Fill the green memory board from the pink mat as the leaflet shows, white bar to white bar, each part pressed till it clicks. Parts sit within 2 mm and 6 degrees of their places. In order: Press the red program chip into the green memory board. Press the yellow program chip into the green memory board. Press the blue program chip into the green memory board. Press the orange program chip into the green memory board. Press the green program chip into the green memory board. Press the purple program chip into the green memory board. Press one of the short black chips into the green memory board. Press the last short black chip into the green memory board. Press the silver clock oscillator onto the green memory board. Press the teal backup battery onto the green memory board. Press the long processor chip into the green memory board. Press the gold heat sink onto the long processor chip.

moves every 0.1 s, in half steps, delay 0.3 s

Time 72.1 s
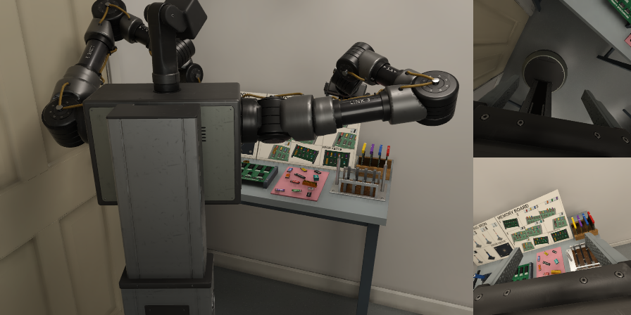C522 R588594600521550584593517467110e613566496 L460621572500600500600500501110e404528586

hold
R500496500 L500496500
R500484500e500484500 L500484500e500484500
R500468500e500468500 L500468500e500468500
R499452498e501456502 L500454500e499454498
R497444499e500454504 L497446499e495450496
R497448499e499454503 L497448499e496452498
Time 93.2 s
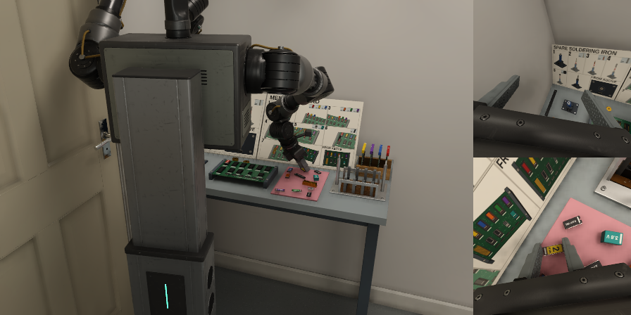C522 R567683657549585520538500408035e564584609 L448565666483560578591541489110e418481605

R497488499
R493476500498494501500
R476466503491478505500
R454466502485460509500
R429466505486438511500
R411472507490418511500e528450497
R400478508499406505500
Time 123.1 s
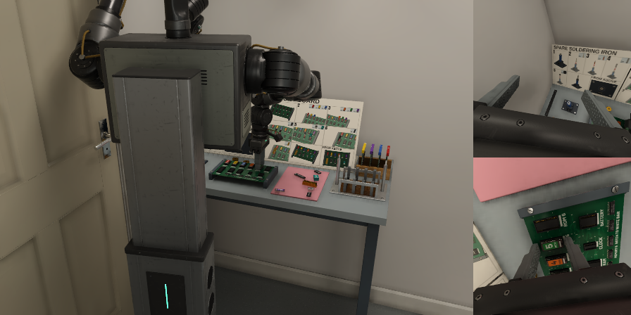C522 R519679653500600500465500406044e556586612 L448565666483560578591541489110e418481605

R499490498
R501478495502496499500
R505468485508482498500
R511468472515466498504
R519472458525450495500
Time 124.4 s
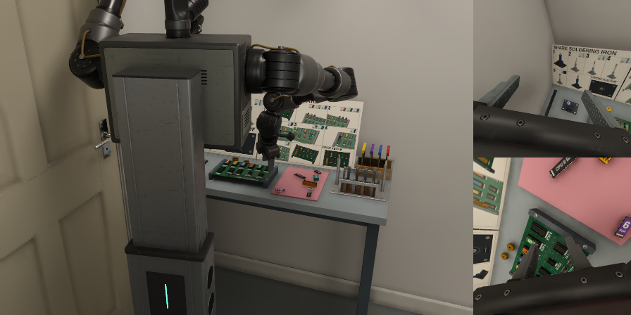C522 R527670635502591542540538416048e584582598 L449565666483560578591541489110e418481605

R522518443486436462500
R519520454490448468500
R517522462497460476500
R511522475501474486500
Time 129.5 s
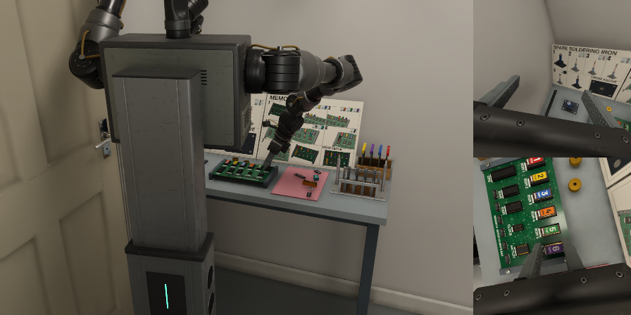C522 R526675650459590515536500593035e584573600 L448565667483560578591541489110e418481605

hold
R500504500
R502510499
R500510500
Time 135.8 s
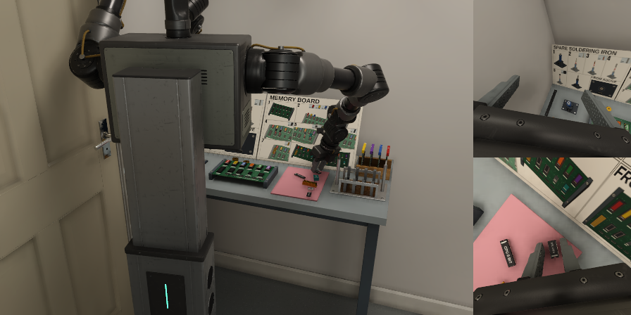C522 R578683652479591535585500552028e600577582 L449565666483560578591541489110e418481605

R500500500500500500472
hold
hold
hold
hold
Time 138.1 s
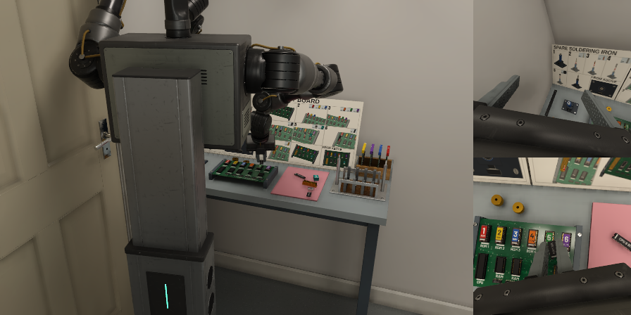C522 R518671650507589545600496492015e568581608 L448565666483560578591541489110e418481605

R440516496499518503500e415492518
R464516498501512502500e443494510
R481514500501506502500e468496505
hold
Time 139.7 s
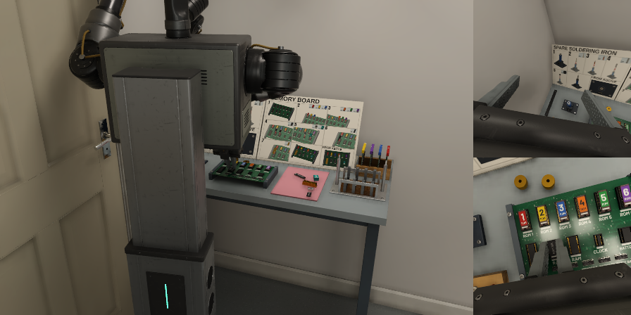C522 R491678649514591538594500465015e534584618 L449565666483560578591541489110e418481605

R500522500
R500526500
hold
hold
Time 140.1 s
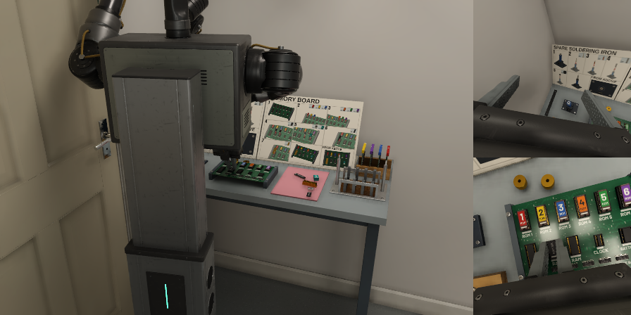C522 R491678649514591539594500465015e534584617 L448564666483560578591541489110e418481606

hold
R500514500
R500506500
R500500500
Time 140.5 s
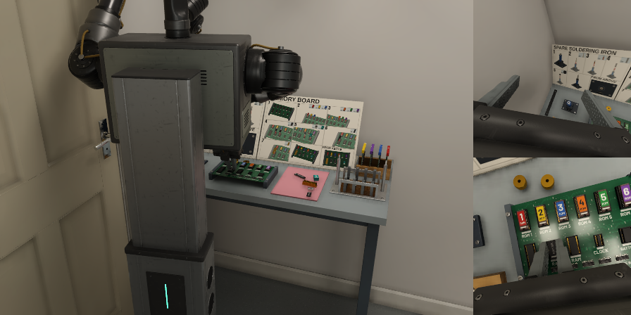C522 R491678649515591539594500465015e534585617 L448564665483560578591541489110e418481606

R497498499498500501510
R497498499500500500509
hold
hold
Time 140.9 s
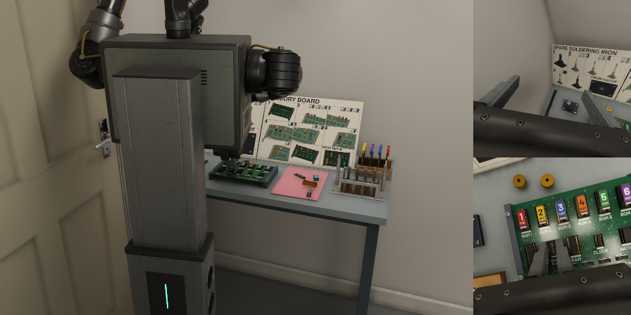C522 R491678649514591538594500465015e534585617 L448565667483560578591541489110e418481605

hold
hold
hold
R502500499
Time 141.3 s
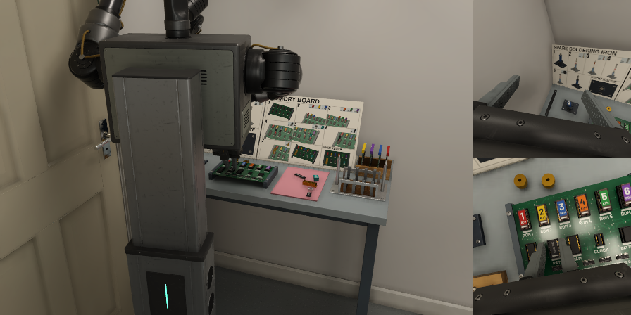C522 R491678648514591538594500465024e534584617 L448565666483560578591541489110e418481605

hold
R502500499
hold
hold
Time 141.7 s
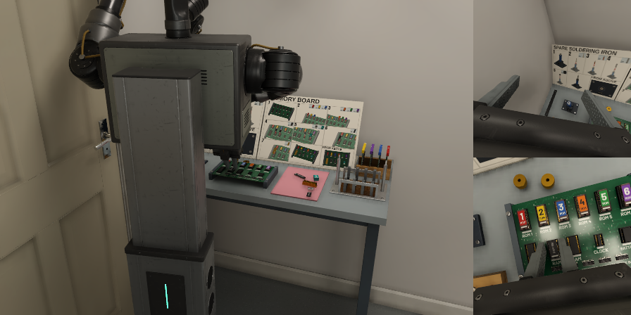C522 R491678648514591538594500465024e534584617 L448565666483560578591541489110e418481605

hold
R502490499
R505480497500504500500
R521472488500512504500e519476505
R540470474501522509520e538464505
R568474457505534520500e580470494
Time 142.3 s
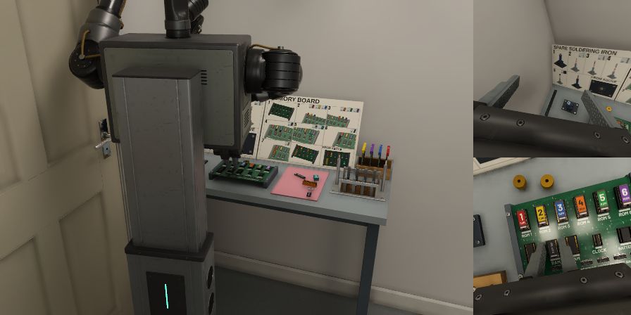C522 R492677648514591538594500465024e535584617 L448565666483560578591541489110e418481605

R586480444513544530500
R599488436519548540500
R603492434522550545500
R604496433514552543500
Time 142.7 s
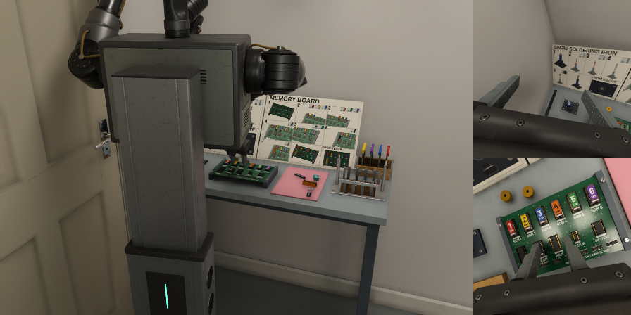C522 R501671642512591538585510448044e543578618 L448565667483560578591541489110e418481605

R608498431504556537500e648508397
R610502430487562522500e592484436
R612506426468566505500e540468476
R605510430455568487500e485448530
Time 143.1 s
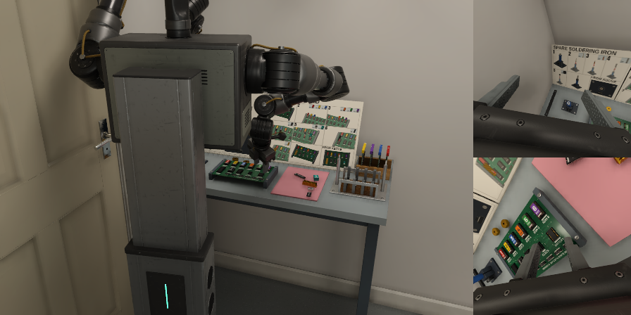C522 R522670628501588547554539425044e576582604 L449565666483560578591541489110e418481606

R604512433450570474500e455434557
R598514442455566468500e448452554
R589514447465558469500e459474536
R574518456477546477500e476492519
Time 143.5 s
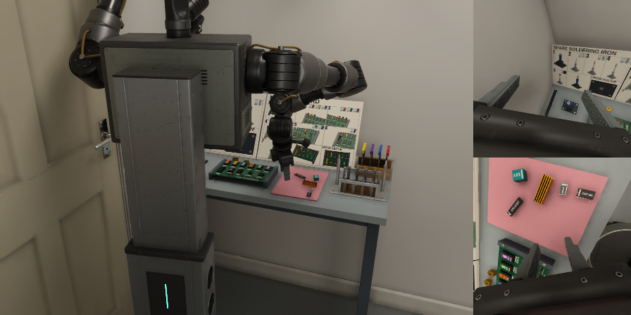C522 R544671613517596522512520403044e587576596 L449565666483560578591541489110e418481605

R557518466488534484500
R534518480494520490500
R517516490499510494500
R505510497
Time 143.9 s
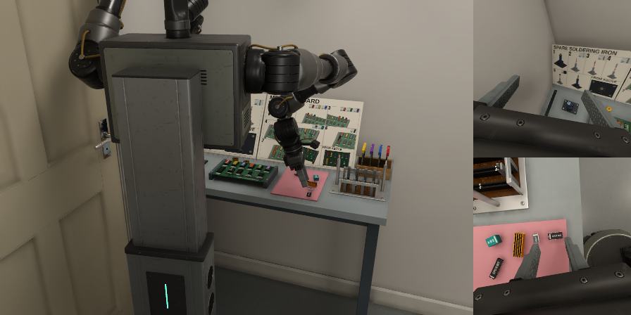C522 R561675603536593491476500403044e580570604 L448565666483560578591541489110e418481605

hold
hold
hold
R498512501
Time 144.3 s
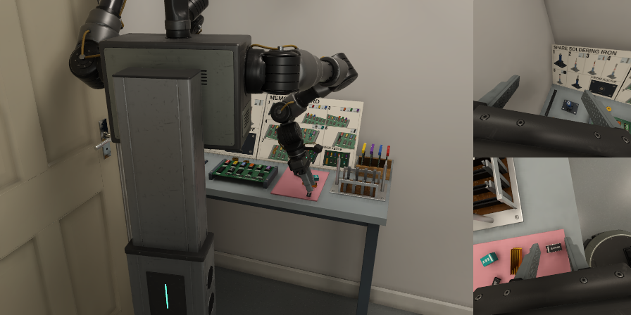C522 R565678601539591488469500405044e580572603 L448565666483560578591541489110e418481605

R499522503
R498526501
R498524501
R500518500
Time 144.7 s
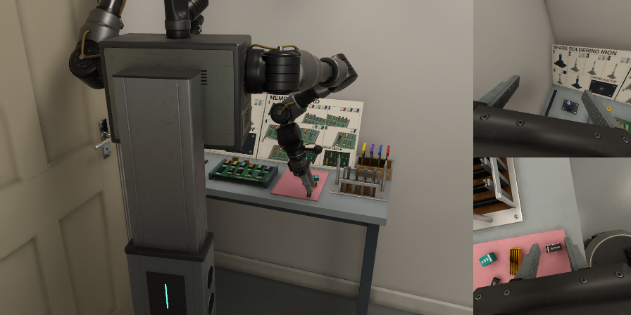C522 R564679601539591488469500405044e580573603 L449565666483560578591541489110e418481605

R500510500
hold
hold
R500500500500500500460
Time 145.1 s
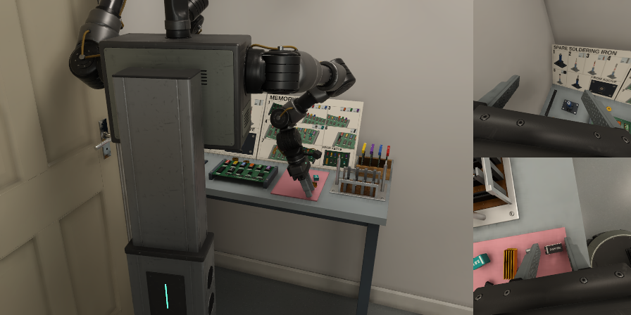C522 R565683601539591488469500405044e579577603 L449565666483560578591541489110e418481605

R500500500500502500460
R500500500500502500460
R500500500500500500468
hold
hold
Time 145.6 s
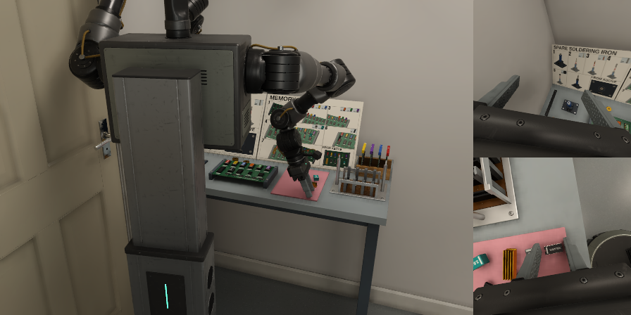C522 R564684601539591488469500405032e579577603 L448565666483560578591541489110e418481605

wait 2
R497488499498498501500
R494476501498494504500
R483470510495478508500
R468470521494460513500
R451472531498438520500e501464506
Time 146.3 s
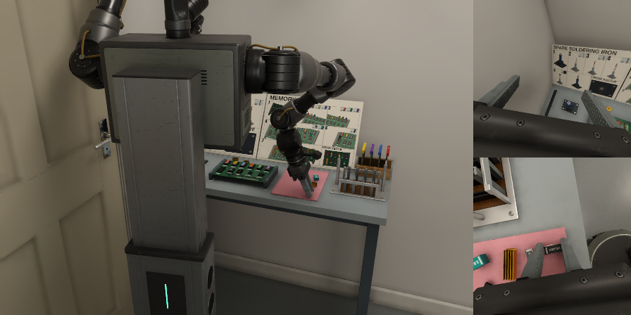C522 R564683601539591488469500405030e579577603 L449565666483560578591541489110e418481605

R439474539506420522500
R434478542515408517500e516498488
R432482543523406512500
R430488542530404503500e521532481
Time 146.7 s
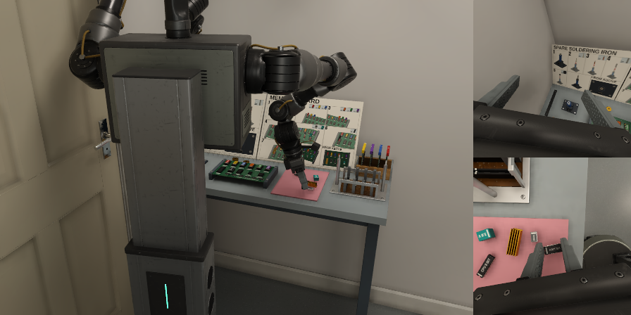C522 R558677605533594494496496400030e580571604 L449565666483560578591541489110e418481605

R431488544531406498500e519540473
R431492544527408491500e518538475
R432492545522410487500e520522479
R429494545513410483500e509508492
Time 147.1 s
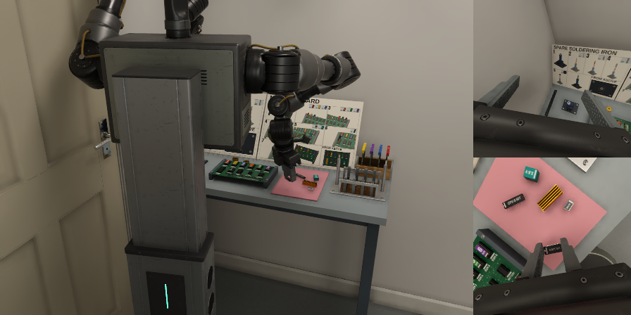C522 R544673614518595525558510419030e583572601 L449565666483560578591541489110e418481605

R424494548503404482500e498494504
R420496550492402484500e486478520
R422498549484402489500e471468529
R424500548481402492500e462468534
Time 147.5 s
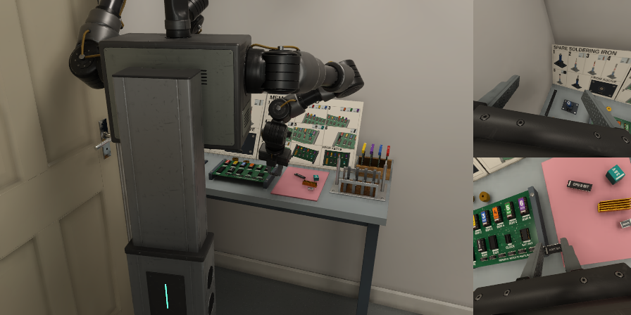C522 R530672623503589546595511472030e585577598 L449565666483560578591541489110e418481606

R426502549484400496500e453472538
R432504545491406501500e451484534
R437508540499414505500e450496530
R447512532509428507500e459504522
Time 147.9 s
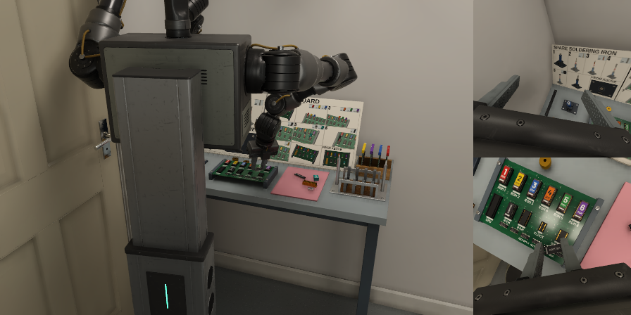C522 R514671633483593532592503540030e579571604 L449565666483560578591541489110e418481605

R457512526513444506500
R471514517512464504500
R485514509508480502500
R493512504505490501500
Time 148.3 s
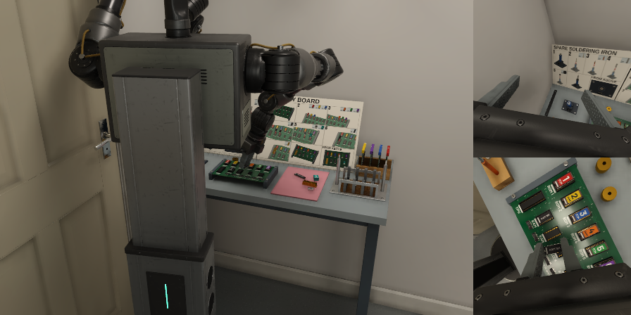C522 R502673641467593515552505585030e569570610 L448565666483560578591541489110e418481606

hold
hold
hold
R499504498
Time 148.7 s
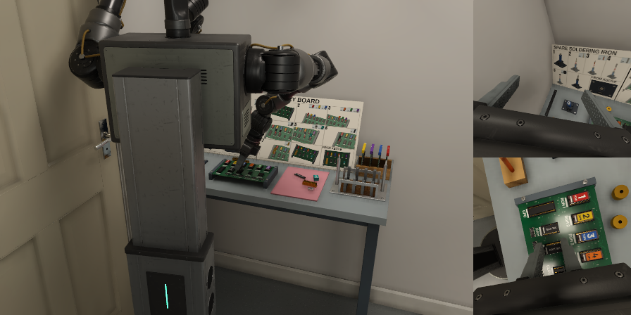C522 R497676644462592514536501593030e566572611 L448565666483560578591541489110e418481606

R499508498
R500510500
R500508500
R500508500
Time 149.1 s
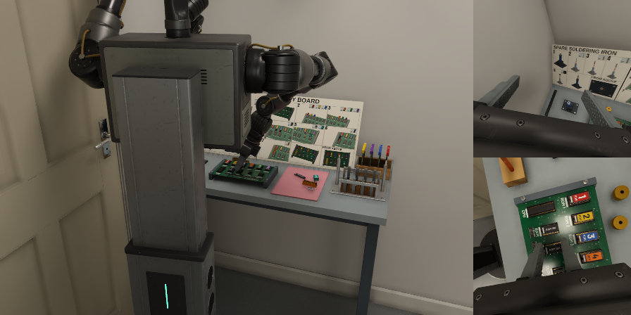C522 R497677644462591514535500594030e566572611 L448565666483560578591541489110e418481606

R500510500
R500512500
R502516499e501524495
R502522499e505526492
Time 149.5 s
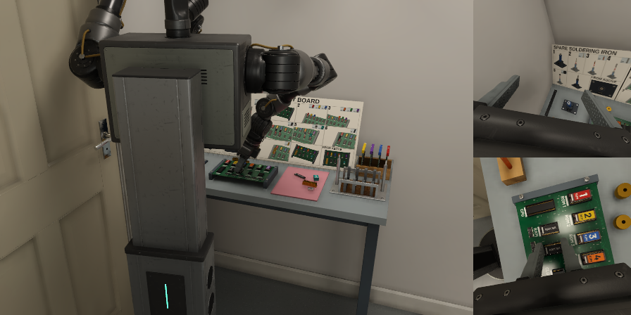C522 R497678644462591514535500594030e566574611 L449565666483560578591541489110e418481606

R502526499e502530492
hold
hold
hold
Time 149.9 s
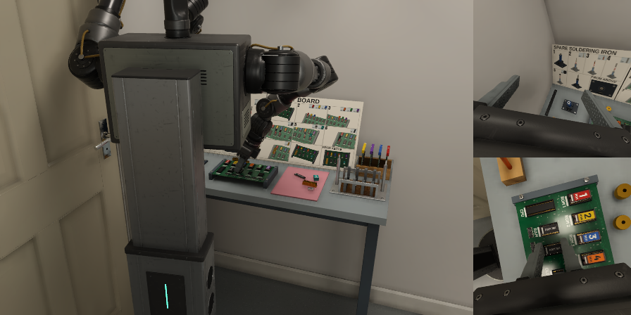C522 R497678644461591515535500594030e566576610 L448564666483560578591541489110e418481606

hold
R502514499
R502506499
R502500499
R500498500499500498510
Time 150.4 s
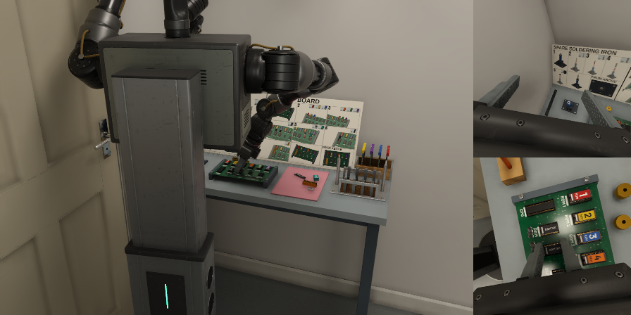C522 R497679644461591515535500594030e567577610 L448564666483560578591541489110e418481606

R500498500500500500509
hold
hold
R499500498499500498500
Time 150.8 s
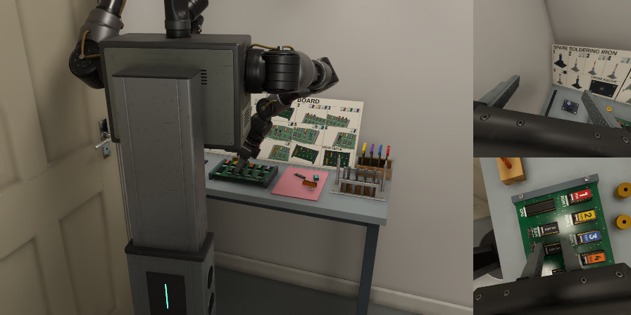C522 R497679644462591514535500594030e567577610 L448565667483560578591541489110e418481606

hold
hold
R500500500
hold
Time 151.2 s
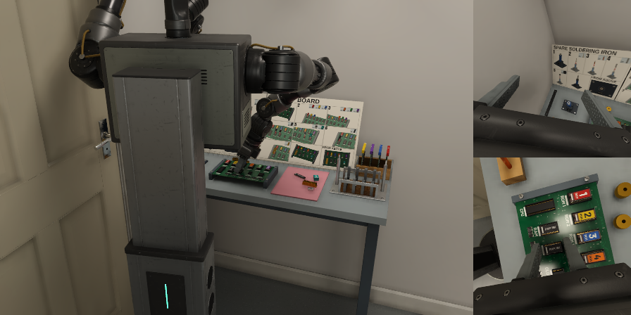C522 R497678644462591514535500594039e567576610 L449565666483560578591541489110e418481606

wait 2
R502490499
R505480497
R522470489502500496500
R543468479507500489484
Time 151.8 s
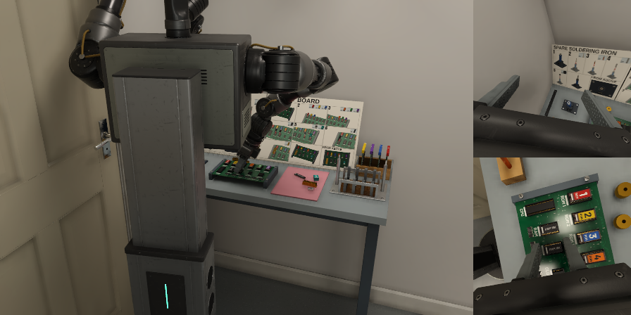C522 R497678644462591514535500594039e567576610 L449565666483560578591541489110e418481606

R576474464521502473500
R600480452534504459500e548476476
R614488446542506449500e543500474
R619492445540506450500e541528466
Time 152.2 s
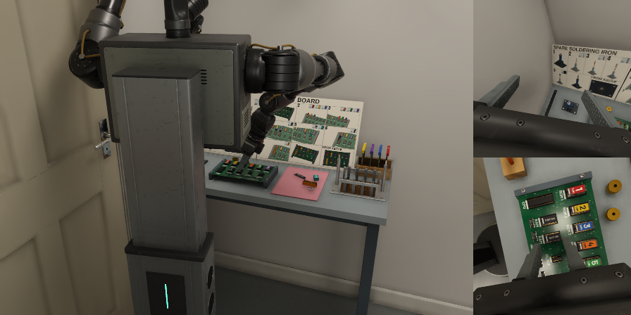C522 R503672641467593518535495593031e571572609 L448565666483560578591541489110e418481606

R621498442522502463500
R619504445499498482500e588512422
R620512447470494501500e611490397
R617516446452490517500
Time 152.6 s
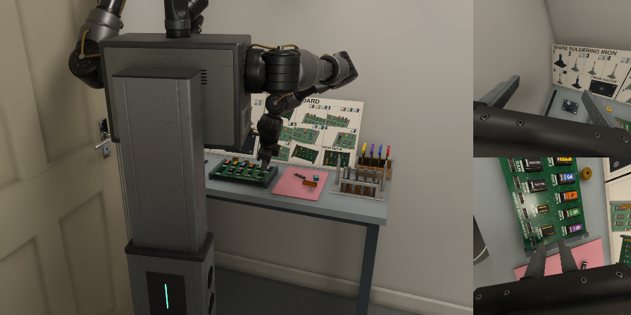C522 R527670630498590543531459586023e581571603 L448565666483560578591541489110e418481606

R606514451451490523500
R589516458458492520500
R568520466471494510500
R551522476481496504500
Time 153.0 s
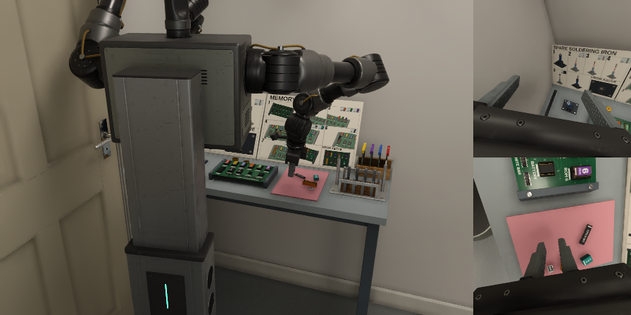C522 R551672619493597522527480594023e600570584 L449565666483560578591541489110e418481606

R530520484
R515518491
R507510496
hold
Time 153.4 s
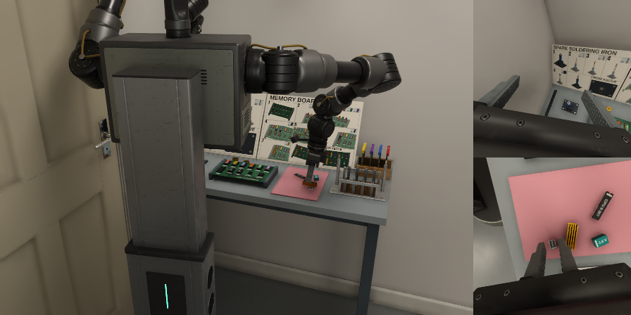C522 R563676613486599505524499597023e606568575 L448565666483560578591541489110e418481605

R500500500499500498500
hold
hold
R498512501500502500500
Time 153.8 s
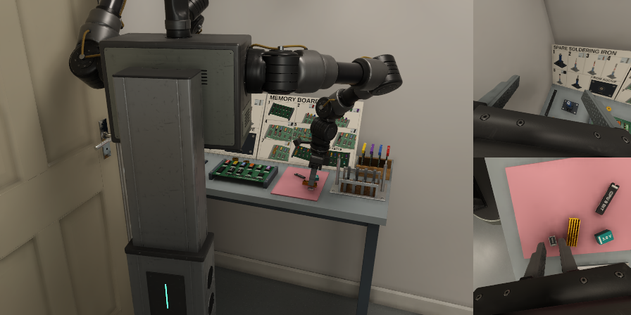C522 R566678612486599504524500597023e607569574 L449565666483560578591541489110e418481605

R498522501500504500500
R500526500500504500500
R500524500
R500518500
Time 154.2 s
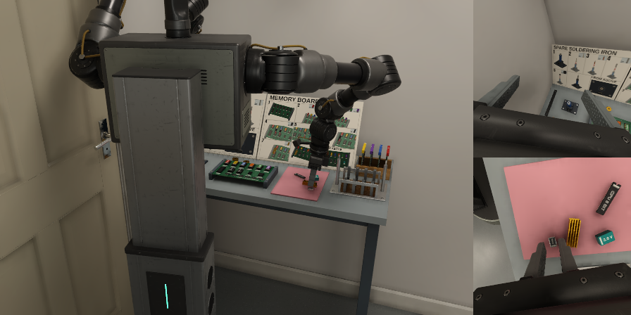C522 R565680612486599503525500597023e606569575 L449565666483560578591541489110e418481606

R499512498
hold
hold
R500498500500502500477
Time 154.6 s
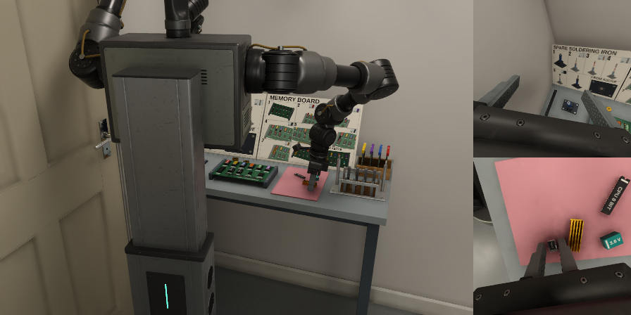C522 R565684612486599503526500597023e605573576 L449565666483560578591541489110e418481605

hold
R498500501500500500500
hold
R500500500
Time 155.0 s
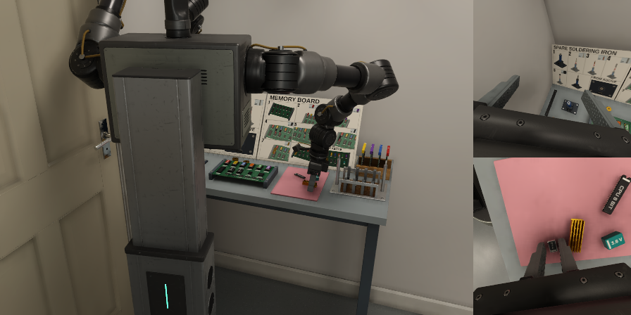C522 R565684612486599503527500596018e605573576 L449565666483560578591541489110e418481606

R500500500
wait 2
R498490501
R495478503502504499500
R480468510503518498500
R462462518505534497500e493484516
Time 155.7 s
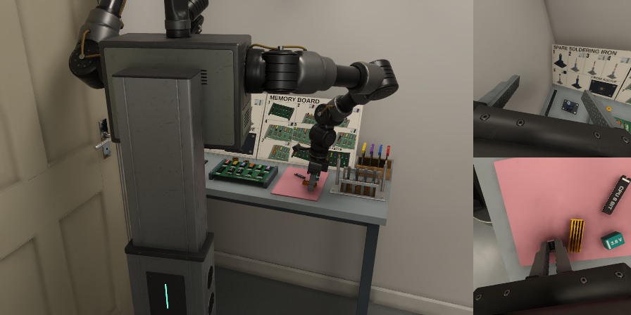C522 R565684612486599503526500596012e605573576 L449565666483560578591541489110e418481606

R439464530519552496500e487494522
R423468539534566494500
R412476541543574498500
R410480544546576503500
